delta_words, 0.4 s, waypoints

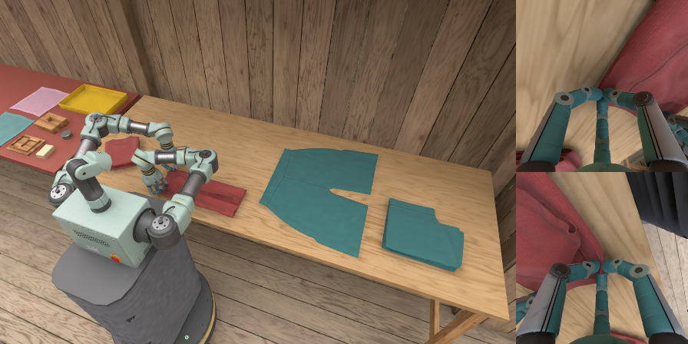R -516 1208 997, 3 100 7, -99 4 -15, 2, tips 0 -11 144, 7 4 142, -7 4 142. L -468 1201 1133, -1 100 -5, 63 -3 -78, 2, tips 0 10 143, 8 -4 143, -8 -4 143. Base. Camera 1226, -2 74 67, 100 3 0

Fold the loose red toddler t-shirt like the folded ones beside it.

R right 0 open 16t500521487i475486480m525486480 L right 2 up 4 near 4 tipaway 2 open 32t500515503i514491504m486491504 B500500500
